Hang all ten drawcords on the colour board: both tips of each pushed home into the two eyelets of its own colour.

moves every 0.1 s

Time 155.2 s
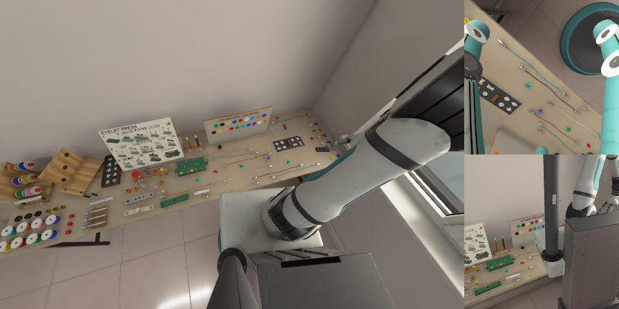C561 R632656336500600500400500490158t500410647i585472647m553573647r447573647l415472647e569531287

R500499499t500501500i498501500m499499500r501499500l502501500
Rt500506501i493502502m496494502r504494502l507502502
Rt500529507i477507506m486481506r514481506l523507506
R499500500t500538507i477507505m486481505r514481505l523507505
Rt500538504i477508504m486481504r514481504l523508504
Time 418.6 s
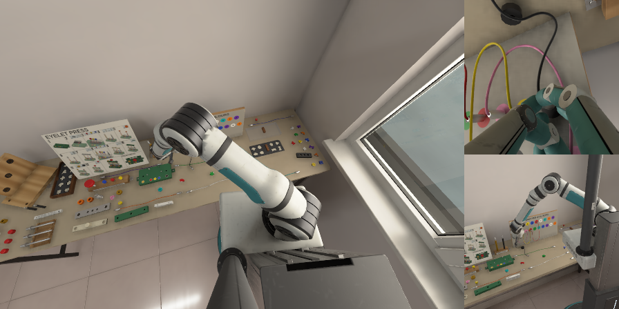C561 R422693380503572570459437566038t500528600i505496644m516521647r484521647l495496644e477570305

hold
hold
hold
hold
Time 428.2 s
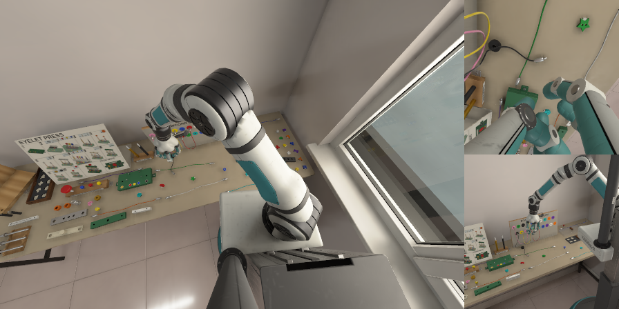C561 R419675345487599494470491405038t500528600i515495647m516521647r485521646l485495646e495549302

R494523497507471496500
R494525497508471496500
R494525496508471497500
R495525496508471498500
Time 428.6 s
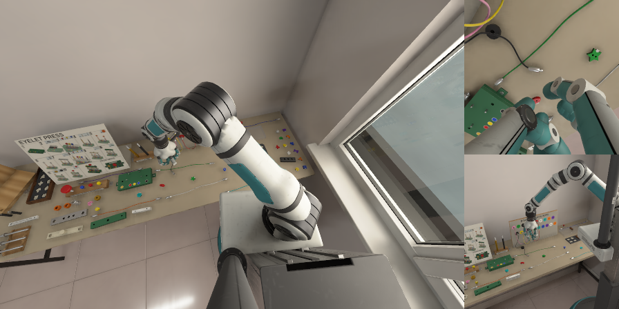C561 R417686344493600501515502401038t500528600i515495647m516521647r485521646l485495646e488556303

R496525495509471499500
R496525495509471501500
R496524494508471501500
R497522495507474502500
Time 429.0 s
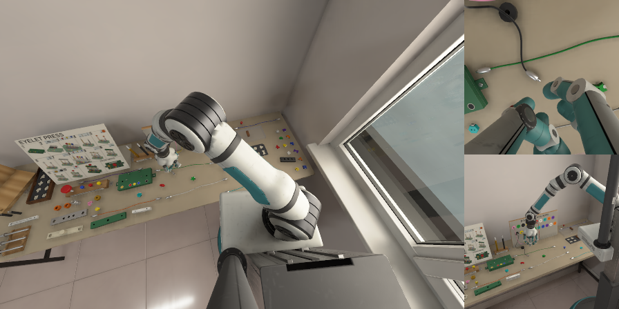C561 R414697343491599510555514418038t500528600i515495647m516521647r485521646l485495646e483561302

R498519495506478502500
R499515495505483502500
R499509496504488502500
R500504498502494501500
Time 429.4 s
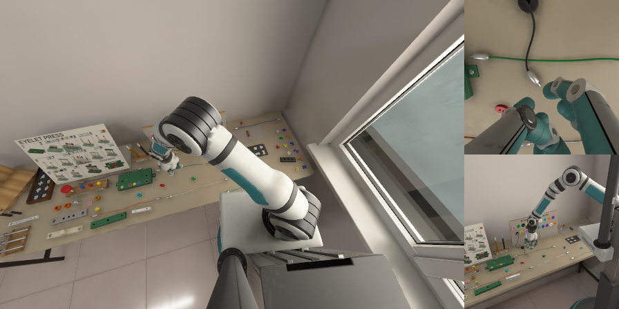C561 R413704341485598514572520434037t500528600i515495647m516521647r485521646l485495646e481563302

R501501499501498501500
hold
hold
R501498500
hold
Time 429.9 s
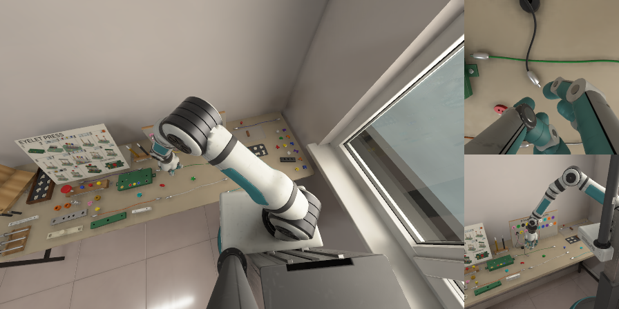C561 R413704342484598514573521435038t500528600i515495647m516521647r485521646l485495646e480564302

R501498500
hold
R501499500
R501499500
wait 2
R497504499
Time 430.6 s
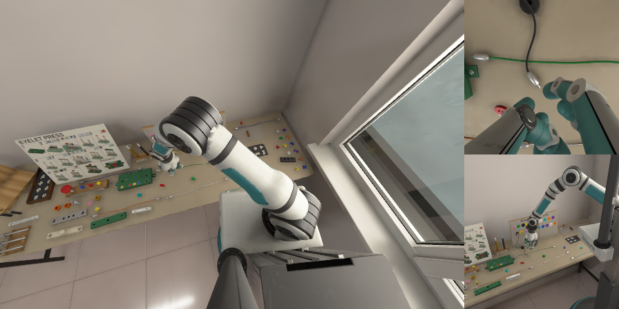C561 R413704342484598514573521435038t500528600i515495647m516521647r485521646l485495646e480564302

R489512500500501500500
R484520501
R483524502500501500500
R487525502
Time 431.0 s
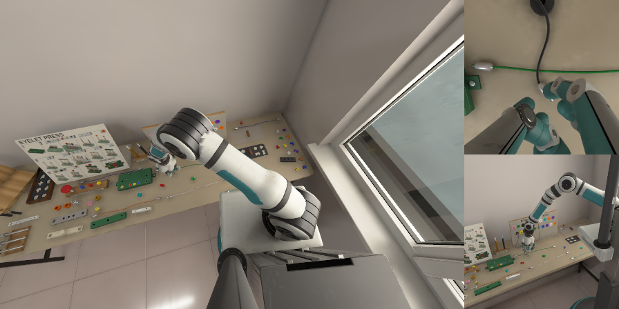C561 R406713343485598514572520434038t500528600i515495647m516521647r485521646l485495646e475573303

R491524502
R495520502
R498514501
R499507501
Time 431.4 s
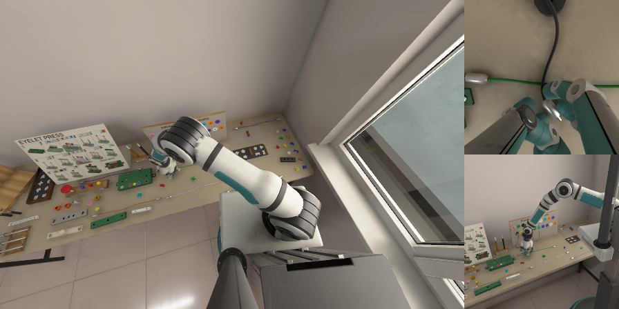C561 R404722344485598514572520434038t500528600i515495647m516521647r485521646l485495646e472581305

hold
R501499499
hold
hold
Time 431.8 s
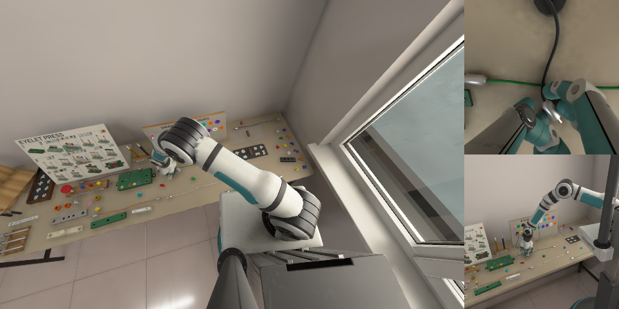C561 R403722344485598514572521434038t500528600i515495647m516521647r485521646l485495646e471582305

hold
Rm494492500r506492500
hold
hold
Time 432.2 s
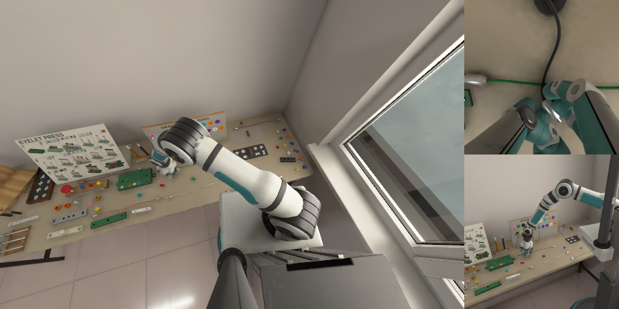C561 R403722344485598514572521434029t500528600i515495647m512516647r488515647l485495646e471582305

Rm495494499r504496499
Rm493494498r506496499
Rm491494497r507496498
Rm490495496r509496497
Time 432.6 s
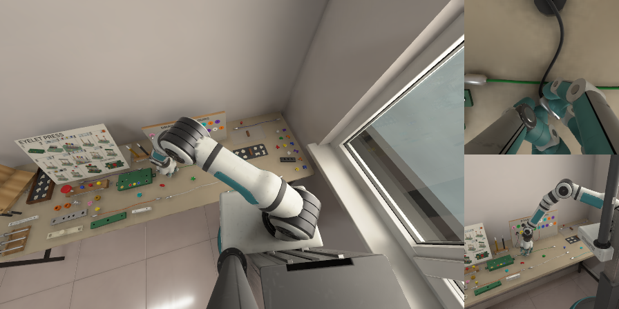C561 R403722344485598514572521434024t500528600i515495647m510511647r489512648l485495646e471582305

Rm489497495r510498496
Rm489500495r512500495
hold
hold
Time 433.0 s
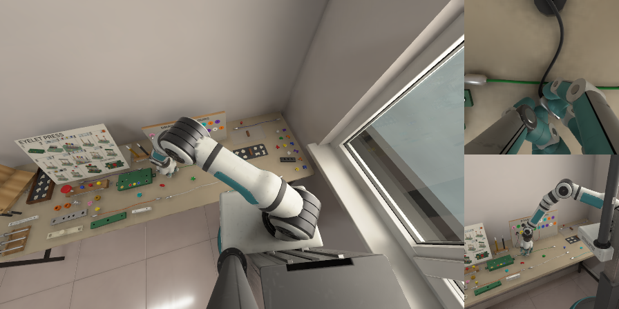C561 R403722344485598514572521434023t500528600i515495647m510511646r489512647l485495646e471582305

hold
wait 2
R501499499
hold
hold
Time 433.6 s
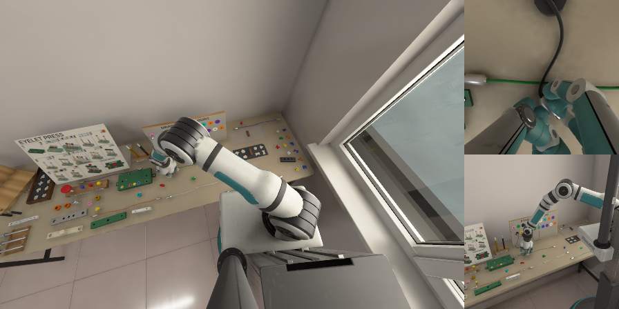C561 R403722344485598514572521434024t500528600i515495647m511511646r489512646l485495646e471582305

R503489497
R505477495500501500500
R507465495499506500500
R509461496499513500500
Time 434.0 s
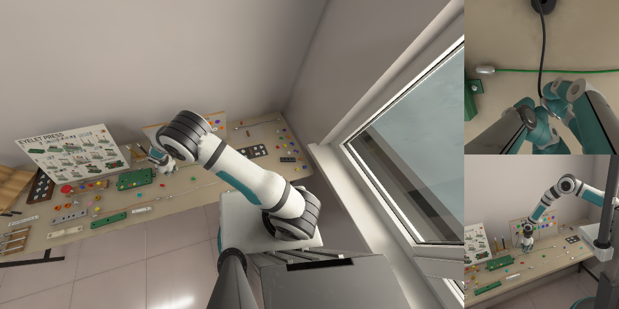C561 R406711342486598514567520429024t500528600i515495647m511512646r490512647l485495646e474574303

R507469499499522499500
R505482502498528499500
R503489503498531500500
R504490504498532500500
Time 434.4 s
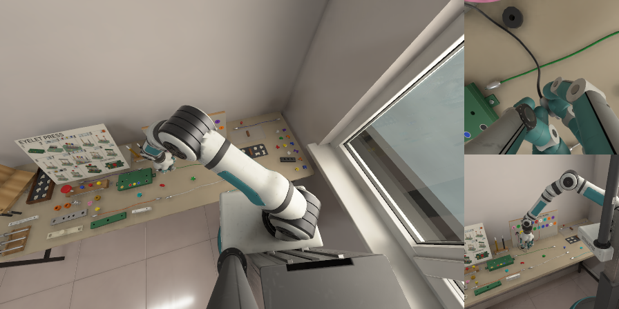C561 R408704343493598516532518407024t500528600i515495647m511512646r490512647l485495646e477569301

R504489504498532500500
R504488505497531501500
R503486506496531501500
R502484508496531501500
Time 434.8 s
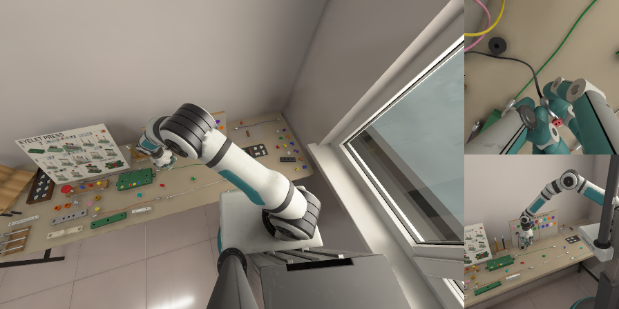C561 R409698346499599513485513402024t500528600i515495647m511512646r490512647l485495646e477568302

R501482509496531502500
R500479511496531503500
R501478512496530504500
R501478512496530504500
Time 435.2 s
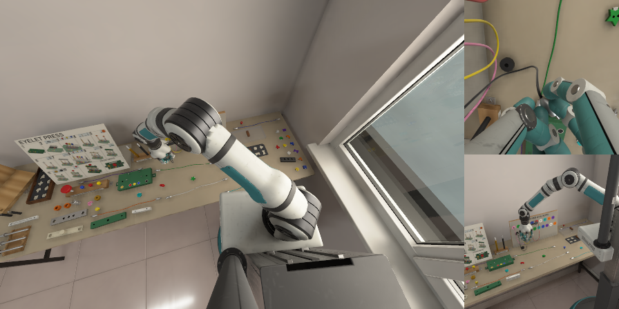C561 R409690351499600507442505419024t500528600i515495647m511512646r490512647l485495646e480566305

R502478512497530504500
R502478511497531503500
R504479510498531503500
R504480510499531503500
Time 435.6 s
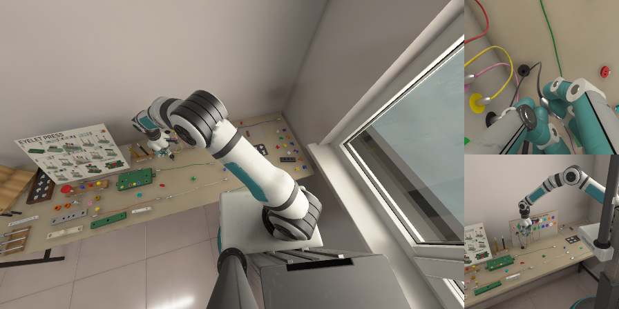C561 R409681356497600505411499454024t500528600i515495647m511512646r490512647l485495646e483563307

R504481508499531502500
R504481508498531502500
R503480509499531502500
R503481508499531501500
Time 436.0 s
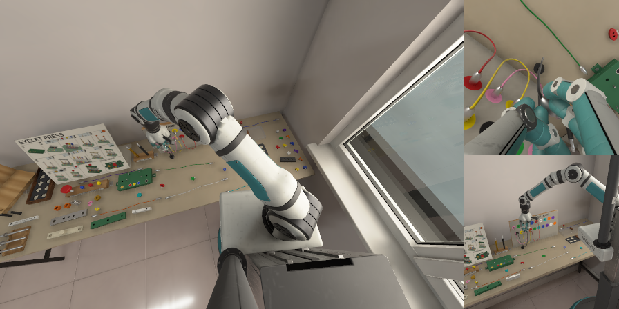C561 R410673360496600504400496500024t500528600i515495647m511512646r490512647l485495646e486560307

R503482507499531501500
R503481508500531502500
R502481509500531502500
R502481508500531502500
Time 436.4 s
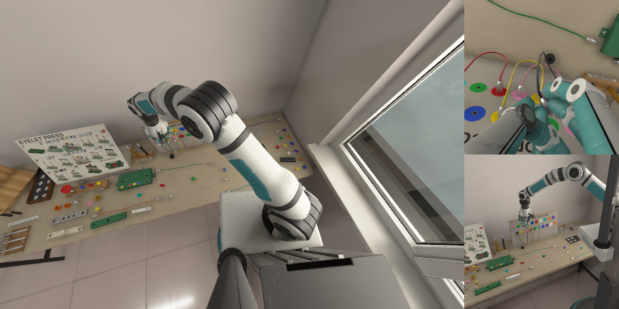C561 R411665364496600505411494546024t500528600i515495647m511512646r490512647l485495646e488558307

R501482508500531502500
R501481509500531502500
R500481509501531502500
R500482508501530502500
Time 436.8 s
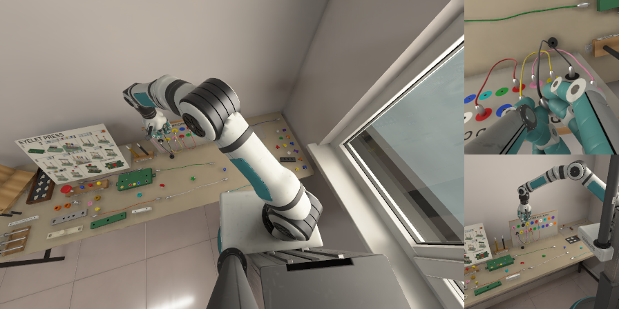C561 R410658368496600508442491581024t500528600i515495647m511512646r490512647l485495646e490557307

R500485507501526502500
R500487507501522501500
R500490505501516501500
R500492503501511501500
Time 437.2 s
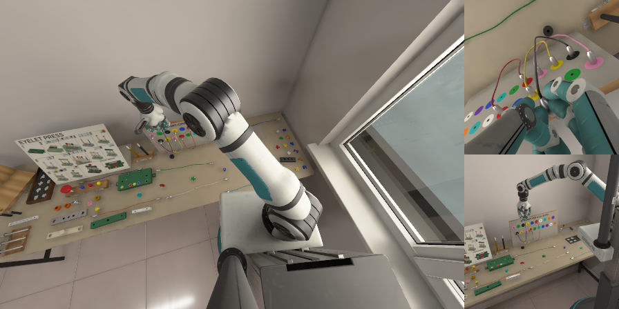C561 R410653372497599510469489594024t500528600i515495647m511512646r490512647l485495646e490557308

R501495501500506500500
R501497500500502500500
hold
hold
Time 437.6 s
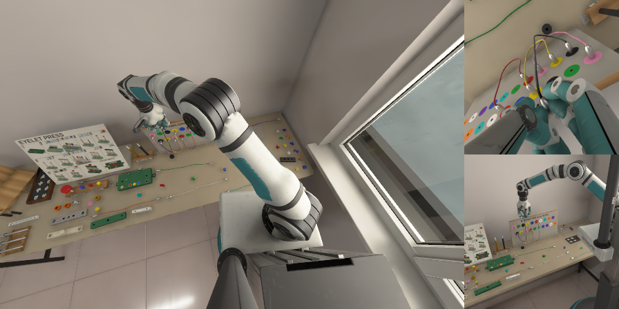C561 R410652372497599510473489596024t500528600i515495647m511512646r490512647l485495646e490557308

hold
hold
hold
R499501508498500500500
R497503518496500499500
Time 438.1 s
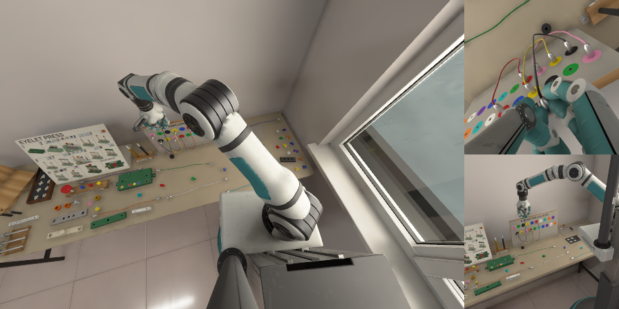C561 R409653375498600508472491596024t500528600i515495647m511512646r490512647l485495646e489559310

R496507522495500499500
R496509519496500499500
R498510510
R500509503
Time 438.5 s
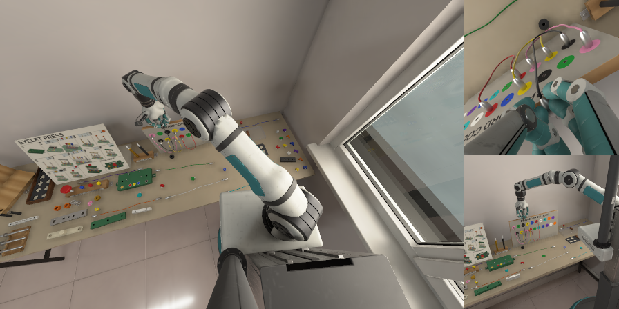C561 R407657381499600503472497596024t500528600i515495647m511512646r490512647l485495646e485570316

R502504499
hold
Rm498503501r502502500
Rm497505501
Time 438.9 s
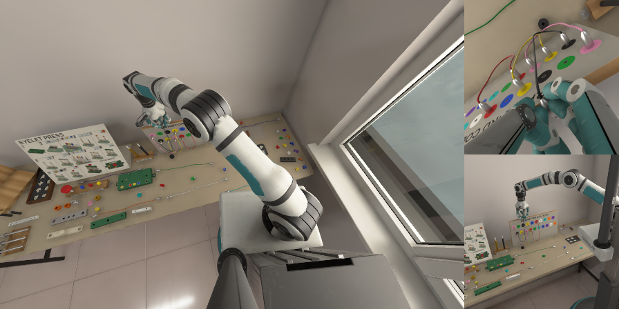C561 R407658382499600504472496596025t500528600i515495647m511512647r489513647l485495646e485570316

Rm496506501r503503501
Rm494505500r504502500
Rm503511500r497510499
R501500499m505509499r496509499
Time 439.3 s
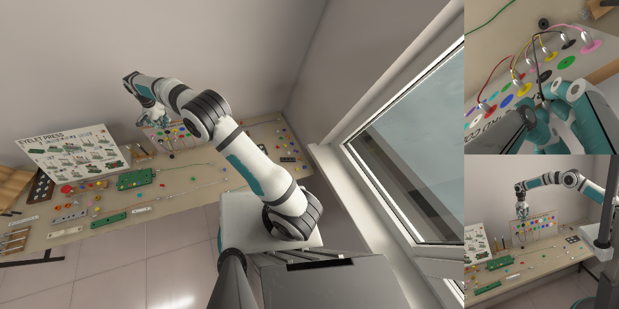C561 R407658381499600504472496596032t500528600i515495647m512519647r488518647l485495646e485570316

Rm507507499r495508499
Rm509505499r493508499
Rm503499500r497501500
Rm499498501r500498501
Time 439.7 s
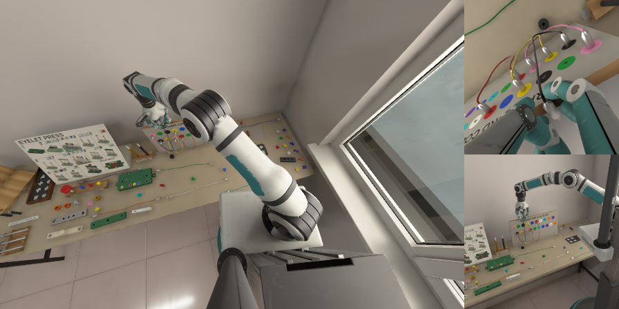C561 R407658381499600504472496596043t500528600i515495647m519524646r482525646l485495646e485571316

hold
Rm497498500
hold
hold
R501499499
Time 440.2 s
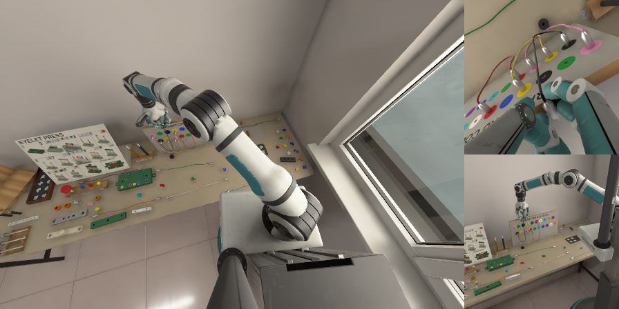C561 R407658381499600504472496596038t500528600i515495647m516521647r484522647l485495646e485571316

R501500500
hold
hold
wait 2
Rm494492500r506492500
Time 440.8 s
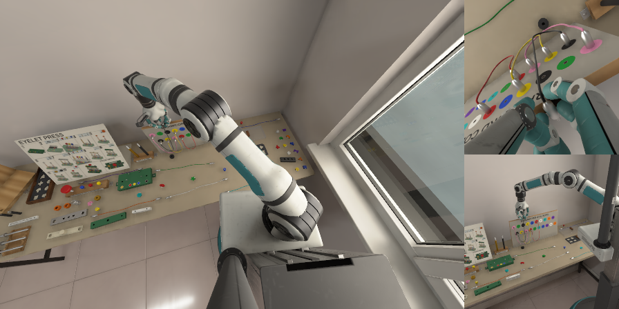C561 R407659382499600504472496596038t500528600i515495647m516521647r484522647l485495646e485571316

Rr506491500
hold
Rm495494498r506493498
Rm493493497r509492496
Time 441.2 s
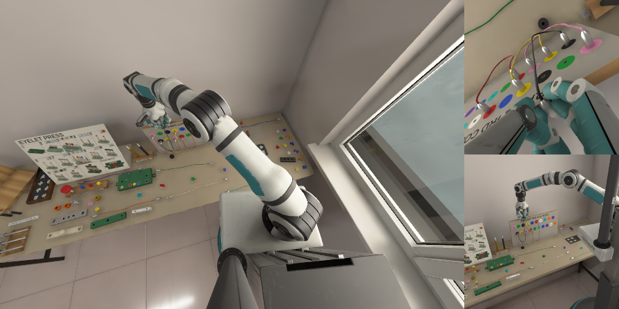C561 R407658382499600504472496596028t500528600i515495647m512514647r487514648l485495646e485571316

Rm490493496r512492495
Rm488495496r513494494
Rm486499495r514497494
Rm484502495r515500494
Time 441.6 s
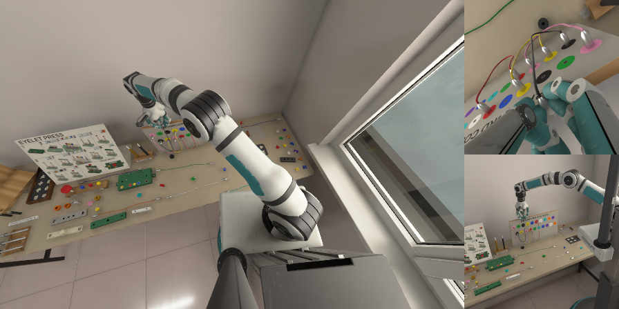C561 R407658382499600504472496596023t500528600i515495647m512510647r489510647l485495646e485571316

hold
hold
hold
R502498499
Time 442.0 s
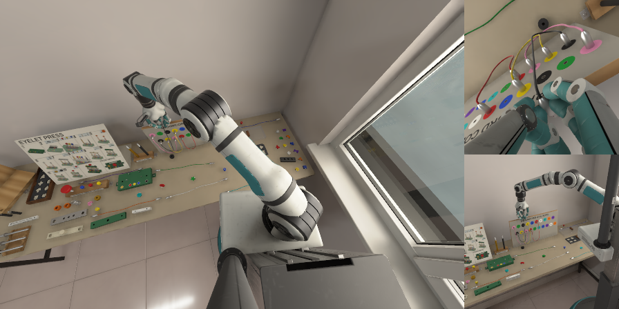C561 R407658382499600504472496596024t500528600i515495647m511512647r489511647l485495646e485571316

R502497498
hold
R501499498
hold
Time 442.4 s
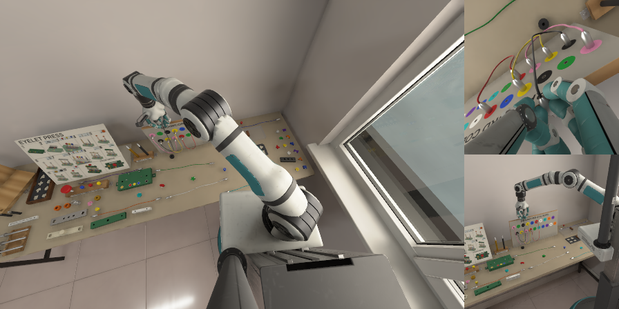C561 R407658381499600504472496596024t500528600i515495647m510513647r489512647l485495646e485570316

hold
Rm506508500r494508500
hold
Rm506508499r494508499
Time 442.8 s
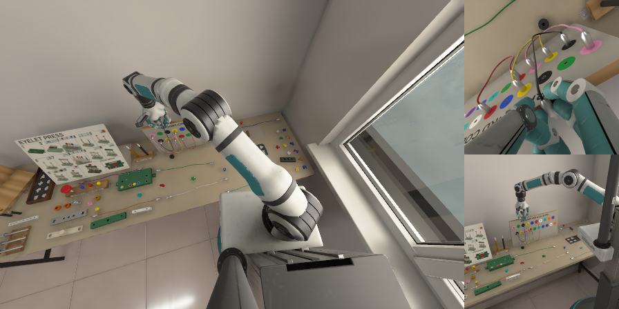C561 R407658381499600504472496596034t500528600i515495647m514519647r485518646l485495646e485571316

Rm505507500r494509500
Rm501503500r498504500
Rm499500500r501501501
hold
hold
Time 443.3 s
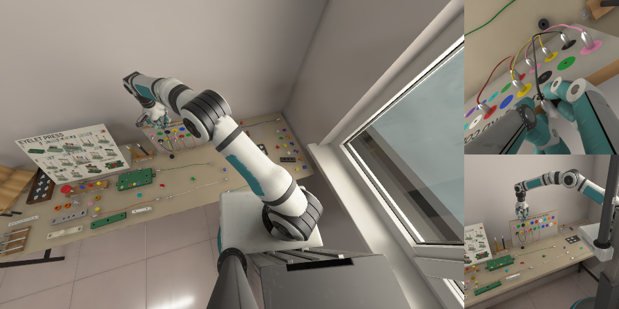C561 R407658381499600504472496596039t500528600i515495647m516521646r483522647l485495646e485571316

hold
hold
R502499499503500501500
R502500498506501502500
R501500496508502502500
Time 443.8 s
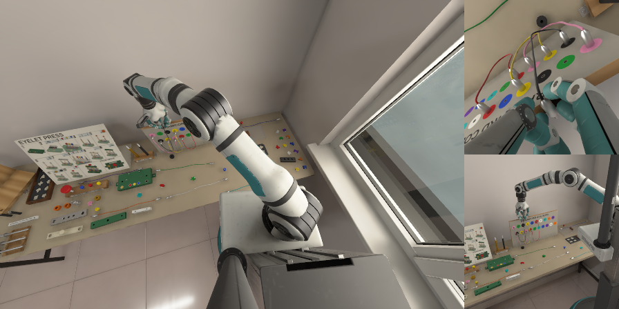C561 R407659381498600508473492596038t500528600i515495647m516521646r484522647l485495646e486568315

R501500496510503502500
R501500496510503503500
R501501496510502503500
R502501498509502502500
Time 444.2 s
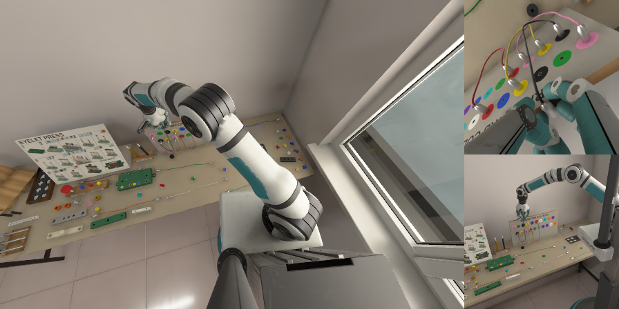C561 R407659381494597522477477595038t500528600i515495647m516521646r484522647l485495646e487561310

R502500498507502501500
R501500498504501501500
hold
hold
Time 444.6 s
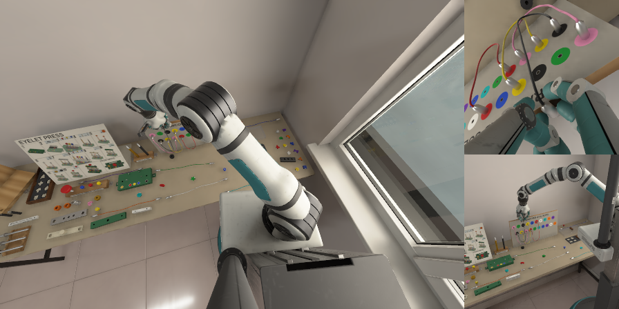C561 R407660381493595529479470593038t500528600i515495647m516521646r484522647l485495646e488559308

hold
Ri489503497m496495500r504495500l510504498
Ri484505493l515505494
Ri484505492m497496500l515505492
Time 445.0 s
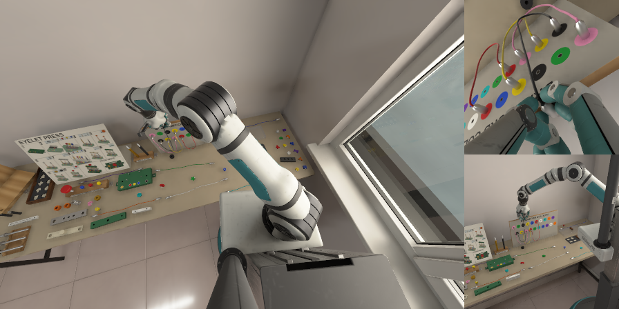C561 R407660381493595529479470593034t500528600i508498645m513518647r486519647l492497645e488559308

Rr505494498l511503493
Ri483504488m498498500r506492497
Ri481504486m497497499r507490496l516503489
Rm496496499r507491496l513502492
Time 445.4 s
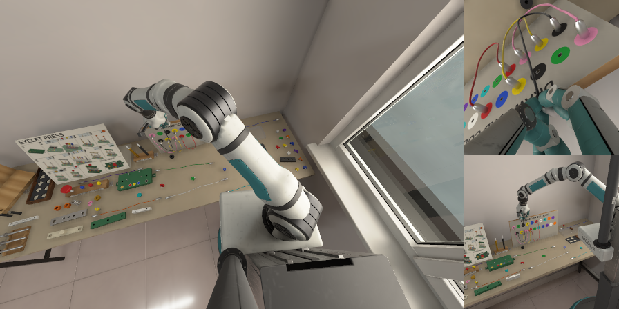C561 R407660381493595529479470593030t500528600i507499644m513517647r488516647l492499645e488559308

Rm495496498l511502493
Rm494496497r507494495l517503489
Rm493496496r507496495l519502487
hold
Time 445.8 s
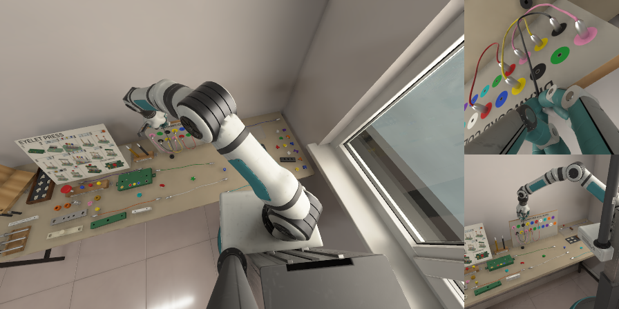C561 R407660381493595529479470593029t500528600i507499644m512516647r488514646l492499645e488559308

hold
R503494494502500500500m499500500r500504501l518503488
R506489487504499501500r501506502l519503487
R509490474508497502500m499500499r501507502l520501486
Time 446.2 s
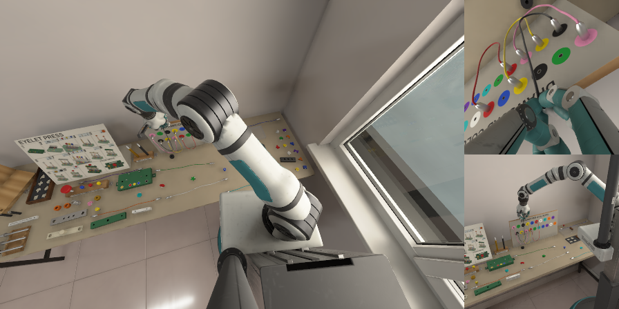C561 R408658378493595532479467592031t500528600i507500644m513517647r487517647l492500644e490556305

R511499465511495502500m498499498r503505501l520499486
R509518471509496502500m497499497r504501500l521497486
R505534485505498502500m496498498r504497499l521496486
R502541496502499501500
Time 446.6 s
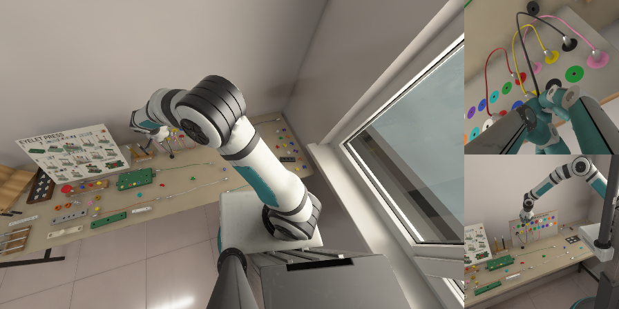C561 R411665368488589543475455586032t500528600i507499644m512516646r489521648l493499644e491550299

R500537502501499500500
R500526507
R499513511
R499504507
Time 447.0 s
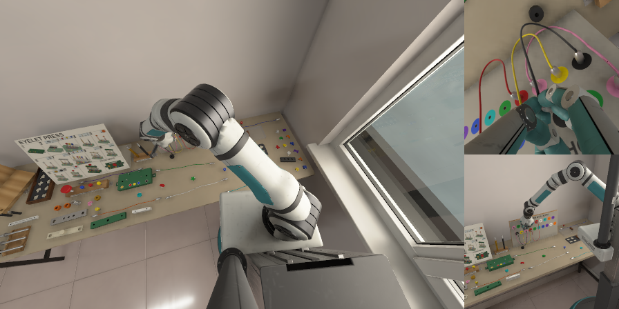C561 R410677371488589544475455585031t500528600i507499644m512516646r489519648l493498644e487557302

hold
R501498499
hold
hold
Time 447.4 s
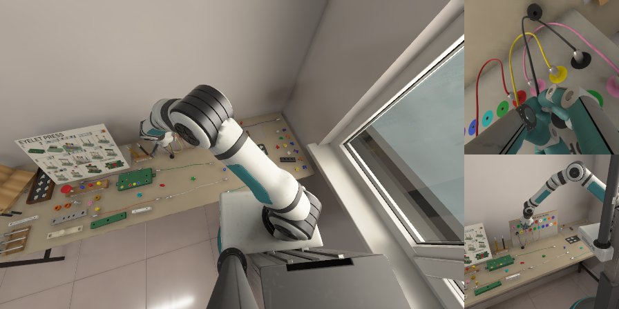C561 R410677371487589543475455585031t500528600i507499644m512516646r489519648l493498644e486557303

hold
hold
hold
hold
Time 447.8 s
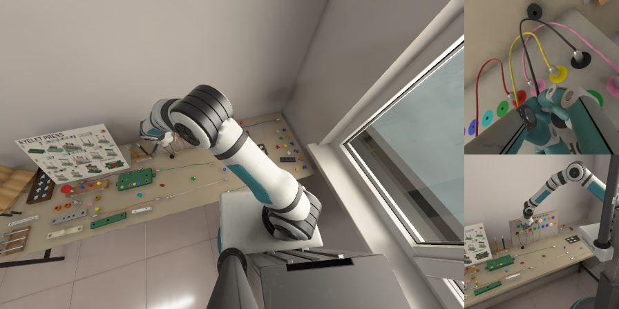C561 R410677371487589543475455585031t500528600i507499644m512516646r489519648l493498644e486557303

hold
hold
hold
hold
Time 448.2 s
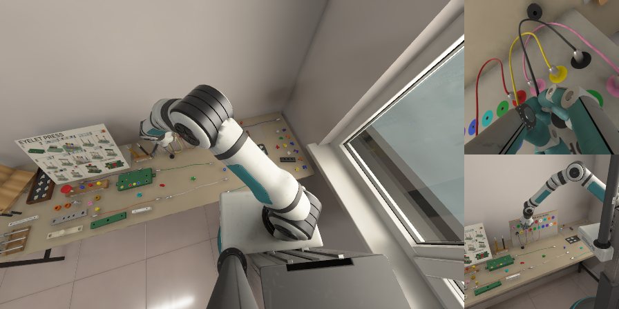C561 R410677371487589543475455585031t500528600i507499644m512516646r489519648l493498644e486557303

R501499500507500502500
R501499501513501504500
R500500500515500505500
R500500501515500505500
